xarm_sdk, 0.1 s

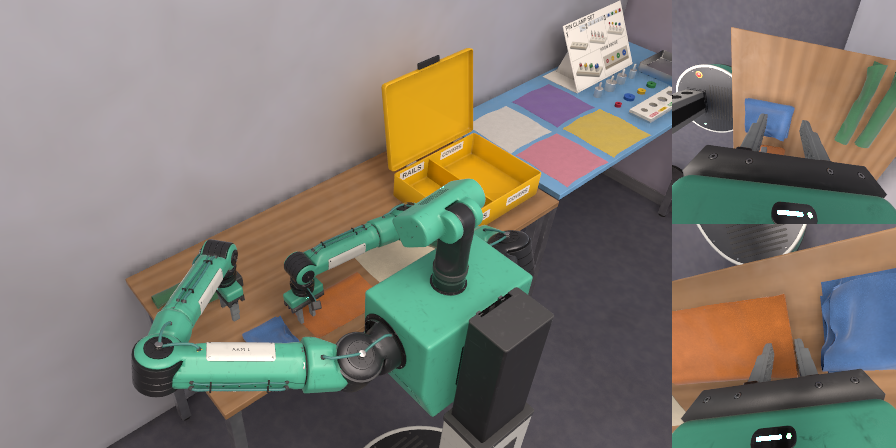R 480 101 37, 0 -5 -100, 0 100 -5, 31. L 513 321 195, 1 -1 -100, 100 -1 1, 49. Base. Camera -558 769 1519, 59 -45 -67, -61 -79 -1
right.set_servo_cartesian([480.0, 100.5, 36.7, -177.2, 0.0, 179.8])
right.set_gripper_position(242)
left.set_servo_cartesian([512.9, 320.9, 194.9, 179.5, 0.6, 89.6])
left.set_gripper_position(376)
base.move(0.0, 0.0, 0.0)

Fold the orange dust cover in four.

right.set_servo_cartesian([480.1, 100.1, 24.8, -177.3, 0.0, 179.8])
left.set_servo_cartesian([513.0, 321.0, 194.9, 179.5, 0.6, 89.6])
base.move(-0.1, 0.0, 0.0)
